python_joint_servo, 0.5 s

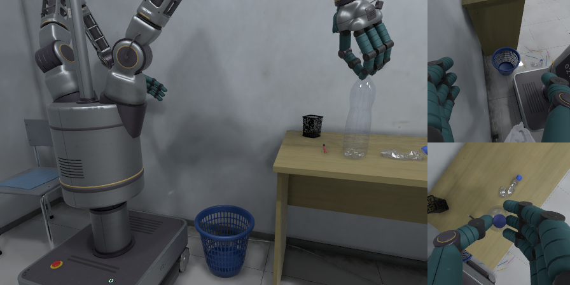R joints 71 14 -12 78 17 47 51, 218 -1040 1091, 26 -34 -91, -80 -60 0, 26, tips 0 -27 231, 37 22 234, 0 27 235, -37 22 234. L joints 5 24 -8 130 45 49 -61, 458 25 951, -8 -78 -63, -98 17 -9, 196, tips 0 114 232, 37 -111 235, 0 -111 235, -37 -111 235. Torso joints 18. Camera -897 -863 1106, 91 33 -27, 33 -94 -3
right.servo_j([1.246, 0.249, -0.210, 1.359, 0.300, 0.827, 0.896])
right.gripper.move(0.026)
right.move_thumb(0.000, -0.027, 0.231)
right.move_index(0.037, 0.022, 0.234)
right.move_middle(0.000, 0.027, 0.235)
right.move_ring(-0.037, 0.022, 0.234)
left.servo_j([0.080, 0.414, -0.134, 2.275, 0.793, 0.850, -1.063])
left.gripper.move(0.196)
left.move_thumb(0.000, 0.114, 0.232)
left.move_index(0.037, -0.111, 0.235)
left.move_middle(0.000, -0.111, 0.235)
left.move_ring(-0.037, -0.111, 0.235)
torso.move(0.018)

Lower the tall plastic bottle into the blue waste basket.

right.servo_j([1.224, 0.145, -0.213, 1.357, 0.275, 0.928, 0.855])
right.gripper.move(0.011)
right.move_thumb(0.000, -0.022, 0.229)
right.move_index(0.037, 0.021, 0.234)
right.move_middle(0.000, 0.021, 0.233)
right.move_ring(-0.037, 0.021, 0.234)
left.servo_j([0.081, 0.415, -0.134, 2.276, 0.793, 0.850, -1.064])
left.gripper.move(0.162)
left.move_thumb(0.000, 0.099, 0.232)
left.move_index(0.037, -0.089, 0.235)
left.move_middle(0.000, -0.089, 0.235)
left.move_ring(-0.037, -0.089, 0.235)
